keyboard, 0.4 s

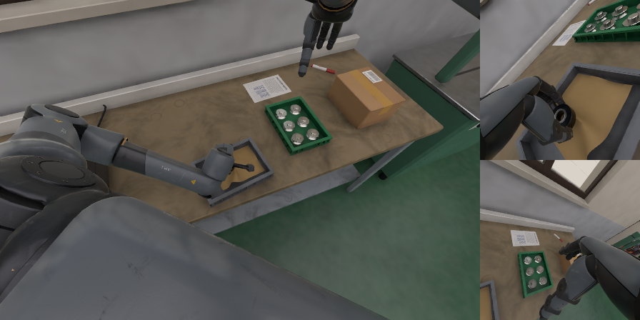R 159 280 445, 0 100 0, 41 0 91, 96, tips 17 -13 122, 29 106 123, 6 107 125, -18 107 121. L -44 673 384, 1 100 1, 4 1 -100, 41, tips 17 -15 124, 26 -71 125, 6 -72 125, -14 -66 121. Camera 1545, 0 86 51, 100 0 0

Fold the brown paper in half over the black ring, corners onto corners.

L> f11 w1 x15
